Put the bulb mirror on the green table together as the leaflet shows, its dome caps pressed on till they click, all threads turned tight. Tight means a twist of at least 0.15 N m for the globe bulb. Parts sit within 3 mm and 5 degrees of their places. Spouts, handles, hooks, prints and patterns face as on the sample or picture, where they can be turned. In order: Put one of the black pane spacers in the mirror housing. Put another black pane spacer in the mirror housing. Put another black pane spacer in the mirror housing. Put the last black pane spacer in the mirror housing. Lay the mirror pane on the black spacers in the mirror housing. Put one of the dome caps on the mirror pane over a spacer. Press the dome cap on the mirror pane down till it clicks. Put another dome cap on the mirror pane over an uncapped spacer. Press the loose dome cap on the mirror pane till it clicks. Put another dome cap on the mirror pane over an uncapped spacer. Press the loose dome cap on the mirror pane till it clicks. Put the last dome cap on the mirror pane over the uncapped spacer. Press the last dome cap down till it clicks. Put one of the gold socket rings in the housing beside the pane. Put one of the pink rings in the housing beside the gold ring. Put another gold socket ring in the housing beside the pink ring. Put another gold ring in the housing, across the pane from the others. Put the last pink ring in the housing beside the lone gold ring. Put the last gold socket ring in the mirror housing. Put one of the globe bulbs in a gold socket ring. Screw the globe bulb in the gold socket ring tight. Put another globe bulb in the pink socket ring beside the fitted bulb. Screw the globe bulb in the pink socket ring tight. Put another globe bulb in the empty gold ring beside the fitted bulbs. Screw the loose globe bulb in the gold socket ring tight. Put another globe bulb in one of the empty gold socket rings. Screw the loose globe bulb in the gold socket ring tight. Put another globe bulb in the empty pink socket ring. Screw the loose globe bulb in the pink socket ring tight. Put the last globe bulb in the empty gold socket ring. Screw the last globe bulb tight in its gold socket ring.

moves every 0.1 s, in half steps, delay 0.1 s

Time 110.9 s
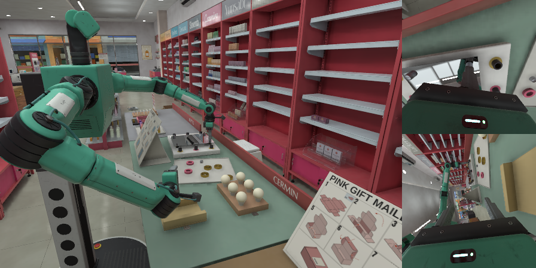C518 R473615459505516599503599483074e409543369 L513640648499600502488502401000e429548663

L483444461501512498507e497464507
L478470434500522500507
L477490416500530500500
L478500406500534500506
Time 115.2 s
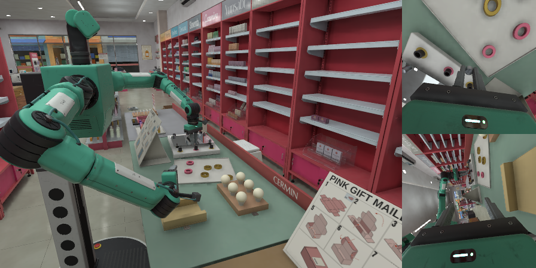C518 R472614458505516599503599484074e409543369 L483633606501600502427502432019e423539669

L430500578
L431500580
L432504579e415496544
L437510574e421496536
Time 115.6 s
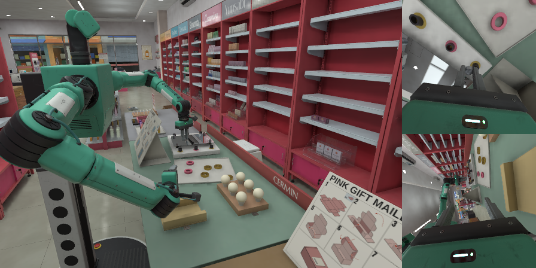C518 R472614458505516599503599484074e409543369 L467633625500600502427502432019e403538680

L446518563e434500527
L457526548e452506517
L475532530
L486532516
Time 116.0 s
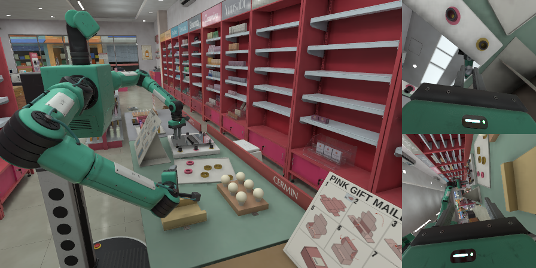C518 R472614458505516599503599484074e409543369 L458637635500600502427501432019e392539684

L493520506
L497506501
hold
hold
